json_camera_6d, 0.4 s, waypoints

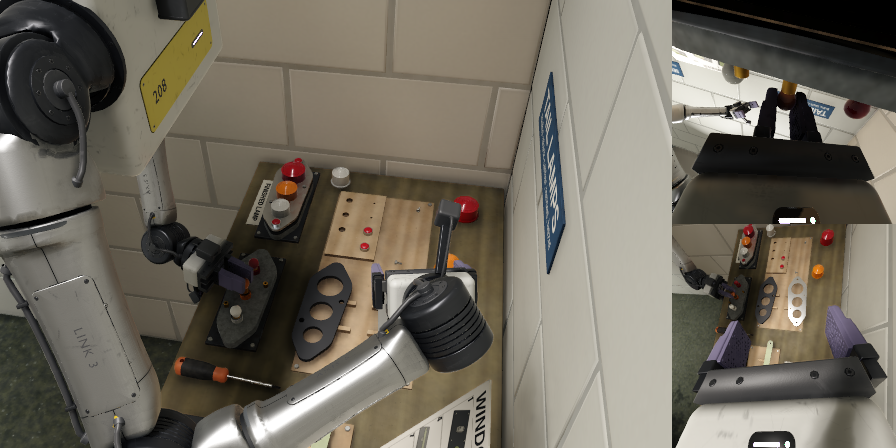R 104 69 832, -4 -18 98, 100 -4 3, 94. L -176 104 1244, 89 39 -22, 44 -64 64, 19. Camera 1010, -1 -72 -70
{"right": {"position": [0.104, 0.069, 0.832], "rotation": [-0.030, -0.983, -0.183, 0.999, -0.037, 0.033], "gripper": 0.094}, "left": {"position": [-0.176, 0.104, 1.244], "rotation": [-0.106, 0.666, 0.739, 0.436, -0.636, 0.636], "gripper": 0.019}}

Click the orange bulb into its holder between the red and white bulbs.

{"right": {"position": [0.104, 0.069, 0.832], "rotation": [-0.030, -0.983, -0.183, 0.999, -0.037, 0.033], "gripper": 0.094}, "left": {"position": [-0.177, 0.105, 1.245], "rotation": [-0.107, 0.672, 0.733, 0.436, -0.630, 0.642], "gripper": 0.000}}
